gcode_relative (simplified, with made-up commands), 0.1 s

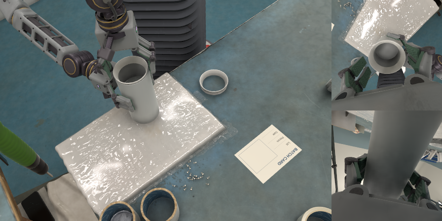R 596 27 112, 41 91 1, -91 41 1, 89. L 592 20 206, -1 0 -100, 21 -98 0, 99. Camera 1044 241 742, -52 -18 -84, -14 98 -12

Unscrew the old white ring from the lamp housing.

T1 G91 G1 X0.0 Y0.0 Z0.0 A0.0 B0.0 C0.0 S78.9
T2 G91 G1 X0.0 Y0.0 Z0.0 A0.1 B0.0 C-8.7 S99.2
